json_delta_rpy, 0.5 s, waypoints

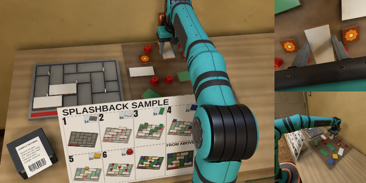R 819 -199 87, 0 0 -100, 13 99 0, 49. Base. Camera 111 231 884, 54 -24 -81, -32 -95 6

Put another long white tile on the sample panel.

{"arm": {"position": {"x": 1.7, "y": 143.0, "z": 10.6}, "rotation": {"roll": -0.8, "pitch": -0.6, "yaw": 32.8}, "grip": 0.37}, "base": {"forward": 0.0, "left": -0.1, "turn_left": 0.0}}
